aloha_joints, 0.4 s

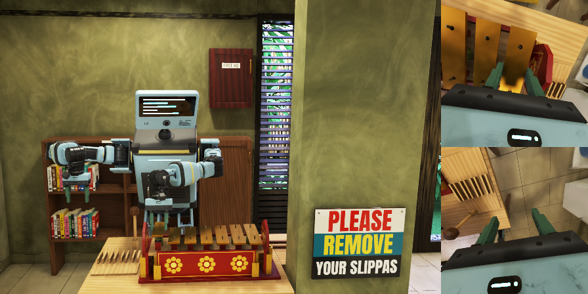R joints 138 64 -102 104 -80 95 -140, 480 -368 1013, 0 0 -100, 0 -100 0, 70. L joints 118 5 -92 61 80 -81 57, 644 8 937, 24 0 -97, 0 -100 0, 46. Torso joints 402. Base. Camera 2189 156 1538, -98 7 -17, 7 100 1
[2.068, 0.079, -1.601, 1.065, 1.403, -1.421, 1.000, 0.42, 2.408, 1.123, -1.773, 1.822, -1.389, 1.658, -2.447, 0.63, 0.402, 0.000, 0.000, 0.000]

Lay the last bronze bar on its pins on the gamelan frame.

[2.065, 0.078, -1.602, 1.063, 1.399, -1.420, 1.007, 0.31, 2.408, 1.124, -1.773, 1.823, -1.389, 1.657, -2.447, 0.63, 0.403, 0.000, 0.000, 0.000]
